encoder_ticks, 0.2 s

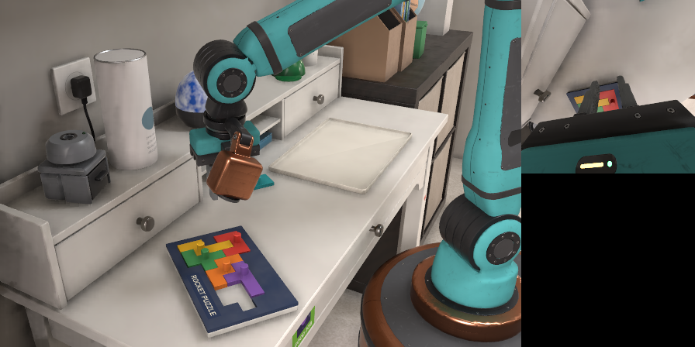R joints -44 -1 116 -6 65 -93, 476 372 85, 8 -6 -99, -64 -77 0, 32. Camera 18 1093 558, 42 -78 -46, -89 -46 -1
1545,2035,3364,1975,2783,985,32

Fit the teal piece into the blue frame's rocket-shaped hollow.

1597,1987,3417,1919,2770,948,32
